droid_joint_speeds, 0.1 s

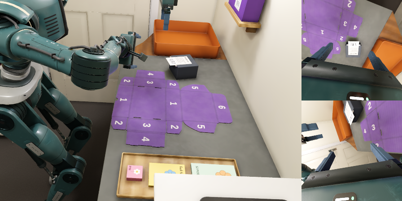R joints 93 38 -110 124 28 -24 -33, 420 47 213, 37 79 -48, -11 -48 -87, 110. L joints 103 33 -91 75 99 -98 43, 545 193 287, 0 0 -100, 0 100 0, 110. Torso joints 396. Base. Camera 399 -955 738, 8 79 -61, 100 -5 7

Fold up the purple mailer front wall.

[-0.12, -0.16, 0.00, -0.13, 0.99, -0.88, 0.83, 0.00, 0.00, 0.00, 0.00, -0.01, 0.00, 0.00, 0.00, 0.00, 0.000, 0.000, 0.000, 0.00]
